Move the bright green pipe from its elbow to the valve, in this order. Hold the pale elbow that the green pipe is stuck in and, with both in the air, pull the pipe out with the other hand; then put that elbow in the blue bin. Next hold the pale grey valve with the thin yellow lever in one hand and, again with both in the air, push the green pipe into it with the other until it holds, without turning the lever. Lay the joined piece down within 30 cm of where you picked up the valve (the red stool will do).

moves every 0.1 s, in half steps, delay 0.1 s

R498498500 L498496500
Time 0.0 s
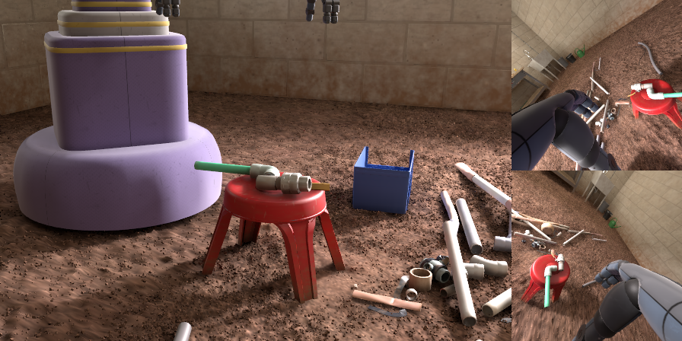C517 R452505562499600500538500407083t517489604i526592607m507592607e367461588 L540508591500600500462500593083t517511604i526408607m507408607e511437678

R498502500e500504490 L498500500
R498512502e500514473 L498512500e503510497
R498526502e500528473 L498526502e505520497
R498536500e501538485 L500536502e505530495
R498544500502500500500e501542496 L498544500502500500500e505534493
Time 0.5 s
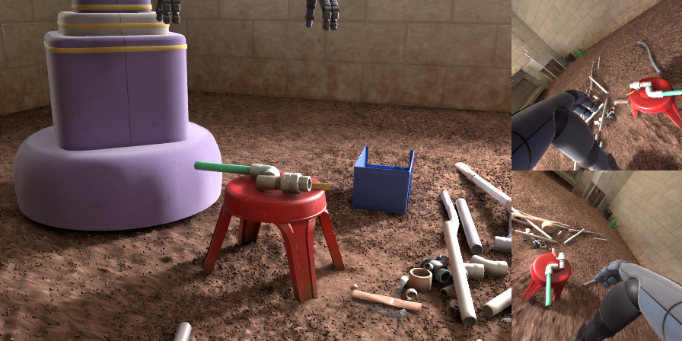C517 R452511562499600500538500407083t517489604i526592607m507592607e367467584 L540515591500600500462500593083t517511604i526408607m507408607e512441678

R498550500e501542496 L498548500e504538491
R498546500e501542496 L498542500e503536493
R498538500e501542496 L498538502e503532495
R498536500e503542495 L498536502e503532495
R500538500e503542493 L498538500e503532493
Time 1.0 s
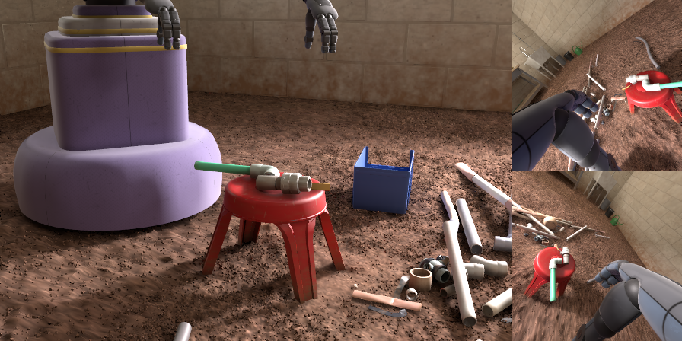C517 R451524562499600501538501407083t517489604i526592607m507592607e366478583 L540527591500600501462499593083t517511604i526408607m507408607e512450676

R500538500e503540495 L498538500e503532493
R498536500e501540496 L498536500e503532493
R498536502e501540496 L498534500e503532493
R498536500e503540493 L500534500e503530493
R500534500e503540493 L500534502e503530493
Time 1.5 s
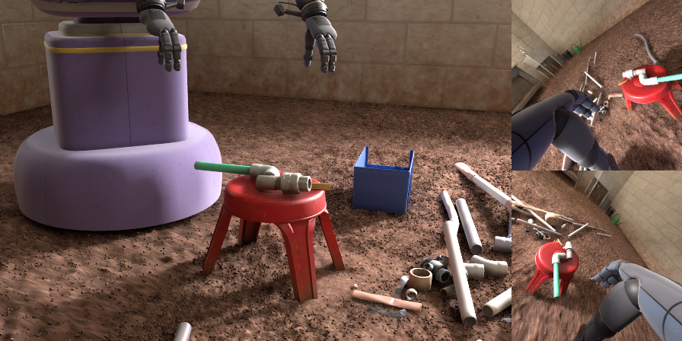C517 R451535562499600501538501407083t517489604i526592607m507592607e366489582 L540538591500600501462499593083t517511604i526408607m507408607e513459675

R500536500e503540495 L498536500e503532493
R500536500e503540495 L498534500e503530493
R498532500e501540496 L500530500498500500500e503528493
R498522500498500500500e501538496 L500522500e503524497
R500510500e501524496 L500510498
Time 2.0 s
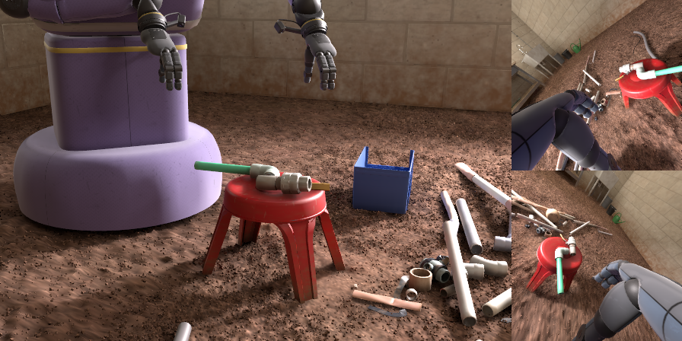C517 R451545562499600500538501407083t517489604i526592607m507592607e367500581 L540548591500600500462500593083t517511604i526408607m507408607e513466674

hold
hold
R498500500
hold
hold
E450500
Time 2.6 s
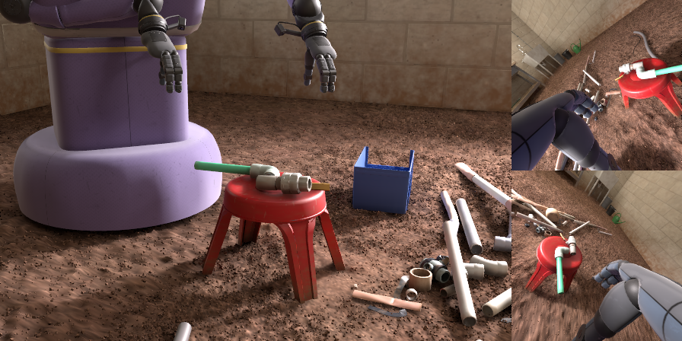C517 R452545562499600500538500407083t517489604i526592607m507592607e367501580 L540548591500600500462500593083t517511604i526408607m507408607e513466674

hold
hold
hold
hold
L498496501499500498500
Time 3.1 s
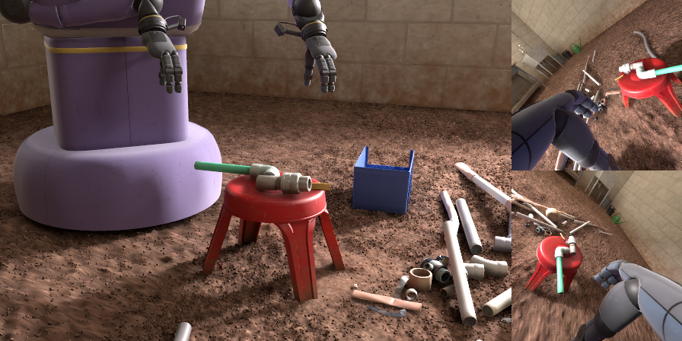C517 R452545562499600500538500407083t517489604i526592607m507592607e367501580 L540548591500600500462500593083t517511604i526408607m507408607e513466674

Rt508504502i500503500m500503500
R498498501499500498500t534525500i500513496m500513496
Rt549551488i500523491m500523491 L500498500
Rt540571470i500529483m500529483
Rt505575460i500524482m500524482
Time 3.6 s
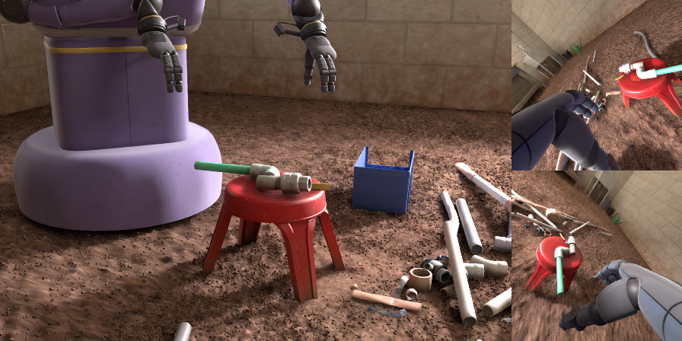C517 R452545562500600500538500407072t560522600i526610601m507610601e366501580 L540548591501600500462501593083t517511604i526408607m507408607e513467674

Rt486552470i500513489m500513489
Ri500507494m500507494
Rt491507497i500501500m500501500
Rt498501500i500488510m500488510
Rt502498502i500468517m500468517
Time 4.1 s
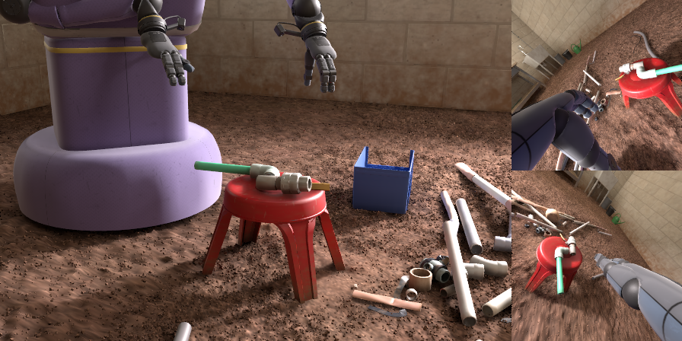C517 R452545562500600500538500407026t555586564i526628587m507628587e366501580 L540548591500600500462500593083t517511604i526408607m507408607e513467674

Rt501497503i500458513m500458513
Ri500464505m500464505
Rt501498501
Ri500491499m500491499
Rt503498501
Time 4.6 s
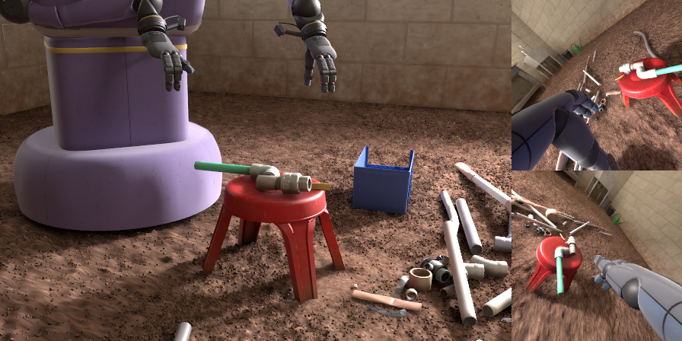C517 R452545562500600500538500407000t556583567i526580602m507580602e366501580 L540548591500600500462500593083t517511604i526408607m507408607e513467674

hold
R497496499500498500500 L496498495500502500500t500489501i500512500m500512500
R497496497501494497500 L490502487500506500500
R493494494500488496500t500499500 L480508473500514500500t500487501i500511500m500511500
R489492489501480493500t501499500 L471514456500522500500t500489500i500511500m500511500
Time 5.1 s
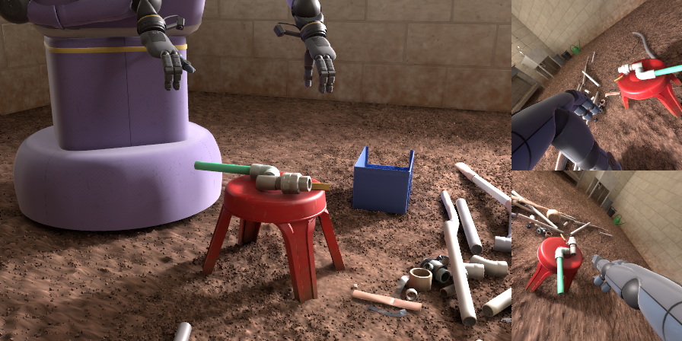C517 R451545562501600500541500409000t559581568i526579602m507579602e364502579 L538549588500600500466500594067t517501606i526419607m507419607e515468672

R485490485502474490500t500500499 L460520441500528500500t500491501i500506500m500503500
R482490482504470488500 L453526428499534498500t500496500m500503500
R481490480504466488500 L449528424499536498500t500491499i500506499m500503499
R481488480504464488500 L448528422500536500500t501479497i500515498m500508499
R481488480503464486500e449488428 L448528422500538500500t500496500i500505500m500503500
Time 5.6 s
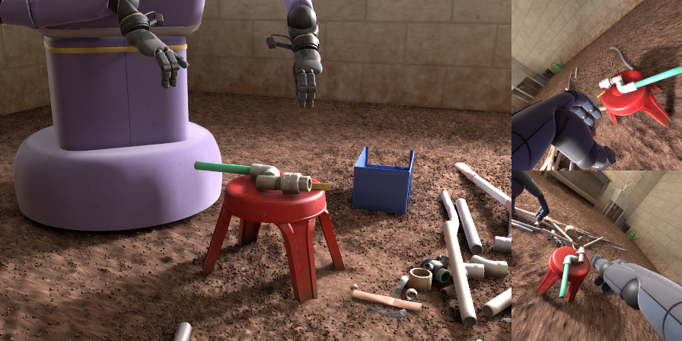C517 R447543557509599504564497424000t559581567i526579602m507579602e351501566 L527557570501600500495500600044t517488606i526428606m507428606e524477656

R481490480505466485500 L450526421500538500500t500508500i500498500m500498500
R481490480505466487500t500500501 L450528421500536500500
R481488480504466488500 L448528422500534500500i500497500m500497500
R481488480504466488500 L450530426500530500500
R481490480504466488500 L454532430500524500500
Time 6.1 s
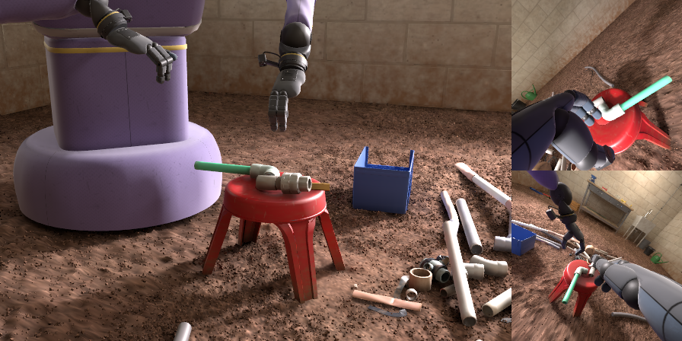C517 R443540551519597513585490449000t559581568i526579602m507579602e339495547 L513565548501600500529500596047t517491605i526428606m507428606e529486631

R481490480504464488500 L460530441500518500500
R481488480505464487500 L470526454
R483488479505466487500 L481518469497504499500
R483490479504466488500e497442410 L488510486
R481490480504466488500 L495502493500500500500
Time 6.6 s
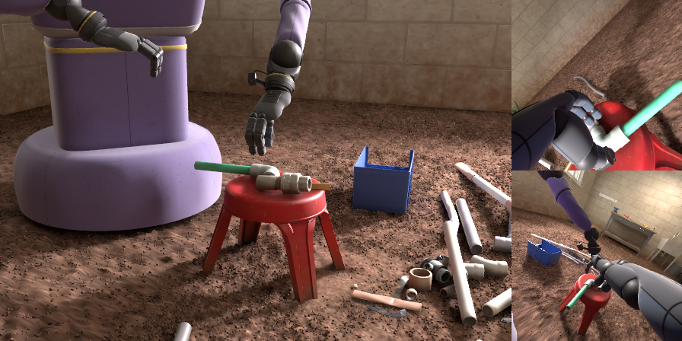C517 R438537546524594524596481479000t559581568i526579602m507579602e334482525 L505573535502600499540500592048t517491605i526428606m507428606e525490617

R481490480505464487500
R484490483504466488500
R486490482502472490500
R487492484503476492500
R486492482502474490500
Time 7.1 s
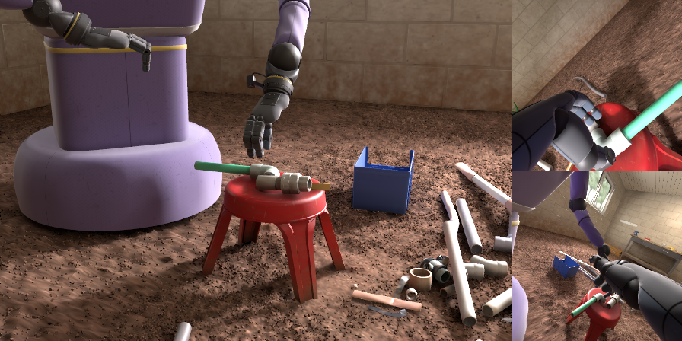C517 R434535541526590534595470507000t559581568i526579602m507579602e345461501 L504574534502600499540500592048t517491605i526428606m507428606e524491617

R483490481504468488500e593416442
R482488477504464490500e582434462
R481488480504464490500e561458479
R482488482504464488500e544476491
R482488483504464488500e533490495
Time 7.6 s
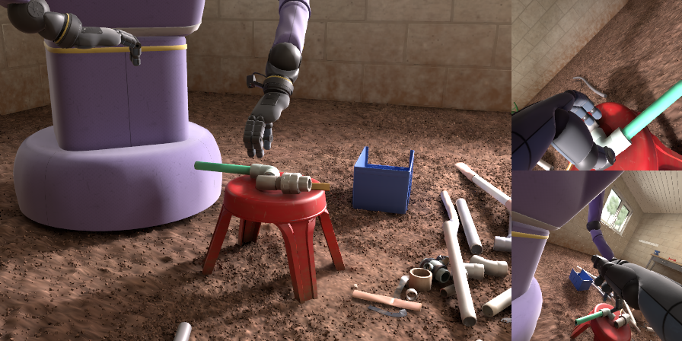C517 R429532535524586545584459534000t559581568i526579602m507579602e362445492 L504574534502600499540500592048t517491605i526428606m507428606e524491617

R484490483504466490500e525500498
R486490482504468490500e520506502 L498498501
R488490486502472490500e514508503
R489492489501478493500e508512503
R492496492502484495500e503514503
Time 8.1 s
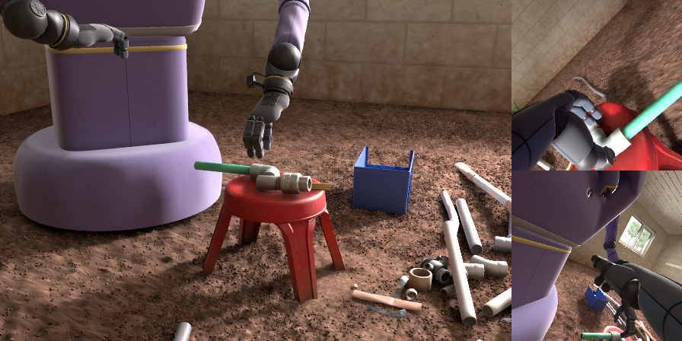C517 R425530530517582554566450555000t559581568i526579602m507579602e366446492 L504574534502600499540500592048t517491605i526428606m507428606e524491617

R497496497e500512504
R498498501499498498500e499508503
R500496500
hold
hold
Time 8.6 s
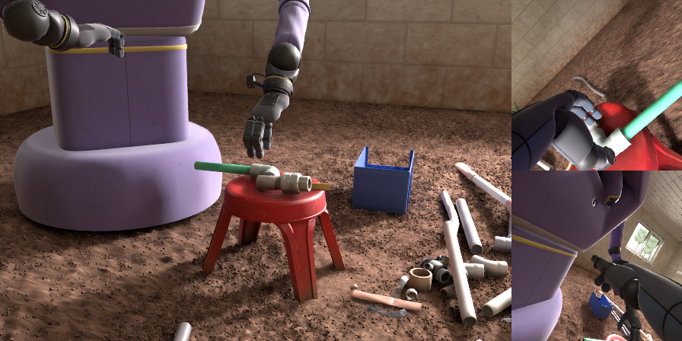C517 R425530529516582555562448559000t559581568i526579602m507579602e365447492 L504574534502600499540500592048t517491605i526428606m507428606e524491617

hold
hold
L501496502
R499494503 L499494503
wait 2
R498498501 L499504503
L497514503499498498500
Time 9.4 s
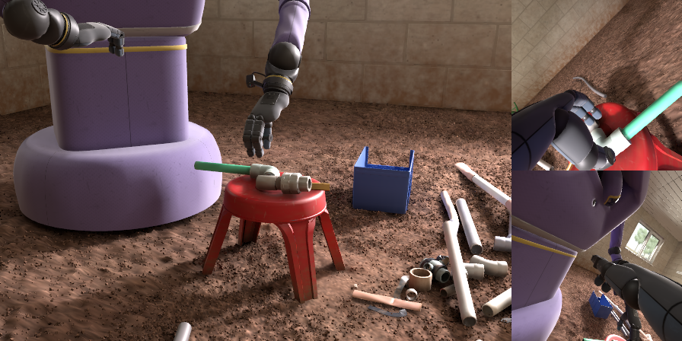C517 R424529529516582555562448559000t559581568i526579602m507579602e365447492 L504574534502600499540500592048t517491605i526428606m507428606e524491617

L495524504
L493532505
L497532503
L501528502t500494500i500505500m500505500
L500522500499498498500
